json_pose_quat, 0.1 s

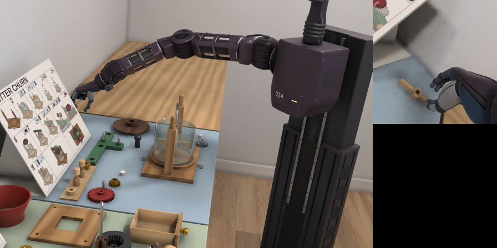R 529 -615 51, 15 -12 -98, 76 -62 19, 25, tips 13 21 104, 20 59 105, 5 59 105, -8 34 55, -18 33 50. Base. Camera 1297 896 710, -60 -70 -38, -78 61 10
{"arm": {"position": [0.529, -0.615, 0.051], "rotation": [0.085, 0.899, 0.429, 0.040], "gripper": 0.025, "thumb": [0.013, 0.021, 0.104], "index": [0.020, 0.059, 0.105], "middle": [0.005, 0.059, 0.105], "ring": [-0.008, 0.034, 0.055], "little": [-0.018, 0.033, 0.050]}, "base": [0.000, 0.000, 0.000]}

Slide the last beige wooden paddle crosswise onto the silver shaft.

{"arm": {"position": [0.533, -0.620, 0.045], "rotation": [0.079, 0.897, 0.433, 0.039], "gripper": 0.020, "thumb": [0.013, 0.024, 0.103], "index": [0.020, 0.056, 0.106], "middle": [0.005, 0.057, 0.105], "little": [-0.018, 0.032, 0.049]}}
